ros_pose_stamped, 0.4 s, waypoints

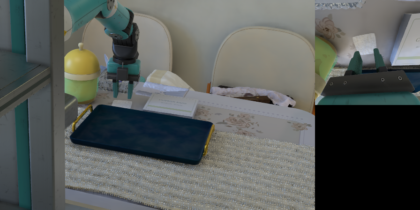R 849 -84 46, 0 0 -100, 22 -98 0, 33. Camera -562 -574 666, 88 24 -40, 29 -96 7
pose: {position: {x: 0.8489, y: -0.0836, z: 0.0456}, orientation: {x: 0.994, y: 0.109, z: -0.001, w: 0.001}}
gripper: {position: 0.0326}

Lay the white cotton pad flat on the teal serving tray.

pose: {position: {x: 0.8576, y: -0.0784, z: 0.0132}, orientation: {x: 0.993, y: 0.114, z: -0.002, w: 0.001}}
